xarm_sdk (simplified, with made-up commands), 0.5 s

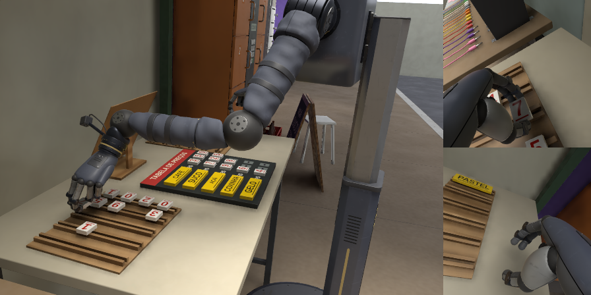R 460 -298 979, 11 21 -97, 99 -9 10, 43, tips 15 18 125, 24 75 126, 6 76 125, -10 40 66, -22 39 59. L 494 569 903, 22 3 -97, 13 -99 0, 34, tips 15 -22 124, 23 -70 126, 6 -70 125, -10 -40 61, -21 -39 55. Base. Camera -164 1169 1344, 41 -86 -32, -89 -44 6
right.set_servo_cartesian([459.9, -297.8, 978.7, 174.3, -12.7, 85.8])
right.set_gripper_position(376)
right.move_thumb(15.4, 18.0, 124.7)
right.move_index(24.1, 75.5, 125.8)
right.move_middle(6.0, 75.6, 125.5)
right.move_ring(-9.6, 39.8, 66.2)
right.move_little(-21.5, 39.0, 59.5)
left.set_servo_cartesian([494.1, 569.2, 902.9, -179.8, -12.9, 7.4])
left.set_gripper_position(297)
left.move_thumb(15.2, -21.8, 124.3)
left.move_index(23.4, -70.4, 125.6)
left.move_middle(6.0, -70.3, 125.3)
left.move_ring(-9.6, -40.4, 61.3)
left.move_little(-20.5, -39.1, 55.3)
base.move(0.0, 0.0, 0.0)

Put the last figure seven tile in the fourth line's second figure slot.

right.set_servo_cartesian([459.6, -298.0, 978.7, 174.3, -12.7, 85.8])
right.set_gripper_position(378)
right.move_thumb(15.3, 18.0, 124.6)
right.move_index(24.0, 74.7, 125.8)
right.move_middle(6.0, 75.8, 125.4)
right.move_ring(-9.6, 39.9, 66.3)
right.move_little(-21.4, 39.0, 59.5)
left.set_servo_cartesian([454.5, 469.9, 931.0, -180.0, -12.6, -8.3])
left.set_gripper_position(166)
left.move_thumb(16.0, -33.7, 122.1)
left.move_index(22.7, -64.2, 124.5)
left.move_middle(5.6, -64.9, 123.6)
left.move_ring(-9.5, -40.9, 58.1)
left.move_little(-20.6, -39.6, 53.1)
base.move(-0.1, 0.0, 0.0)
